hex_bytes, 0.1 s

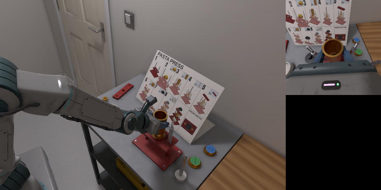R 78 596 548, 59 58 56, 69 0 -72, 56. Camera 1641, 1 65 76, 100 -2 0

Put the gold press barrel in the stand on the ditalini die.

7DD7FB8198008008009E1
